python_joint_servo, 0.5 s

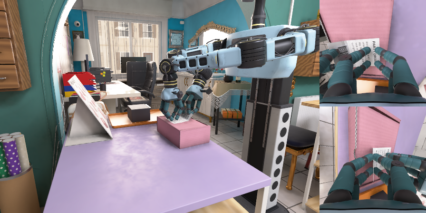R joints 80 32 -105 122 35 -70 93, 443 -17 905, 54 21 -82, 82 11 57, 0, tips 19 -5 130, 19 6 131, -19 7 130, -19 -4 130. L joints 79 1 -91 55 85 -85 -127, 522 -18 895, -7 1 -100, 100 -3 -7, 8, tips 19 12 131, 19 -12 131, -19 -12 131, -19 12 131. Torso joints 722. Base. Camera 908 674 1130, -41 -88 -23, -90 43 -1
right.servo_j([1.390, 0.561, -1.828, 2.137, 0.617, -1.225, 1.630])
right.gripper.move(0.000)
right.move_thumb(0.019, -0.005, 0.130)
right.move_index(0.019, 0.006, 0.131)
right.move_middle(-0.019, 0.007, 0.130)
right.move_ring(-0.019, -0.004, 0.130)
left.servo_j([1.386, 0.014, -1.596, 0.963, 1.488, -1.487, -2.215])
left.gripper.move(0.008)
left.move_thumb(0.019, 0.012, 0.131)
left.move_index(0.019, -0.012, 0.131)
left.move_middle(-0.019, -0.012, 0.131)
left.move_ring(-0.019, 0.012, 0.131)
torso.move(0.722)
base.move(0.000, 0.000, 0.000)

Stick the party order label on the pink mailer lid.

right.servo_j([1.389, 0.563, -1.828, 2.136, 0.617, -1.221, 1.629])
right.move_thumb(0.019, 0.007, 0.125)
right.move_index(0.019, -0.017, 0.117)
right.move_middle(-0.019, -0.015, 0.117)
right.move_ring(-0.019, 0.017, 0.118)
left.servo_j([1.373, 0.010, -1.600, 0.954, 1.479, -1.474, -2.217])
left.move_ring(-0.019, 0.013, 0.132)
